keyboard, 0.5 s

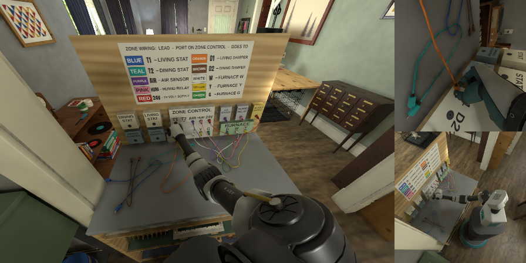R -139 610 666, 9 71 70, -96 26 -14, 1, tips 17 35 124, 16 58 126, 7 45 63, -10 43 56, -22 41 51. Base. Head -38 39. Camera 1554, 0 63 77, 100 0 0

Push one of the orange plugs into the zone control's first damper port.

> r3 w17 k2 q6 x1 index 0 -1 0
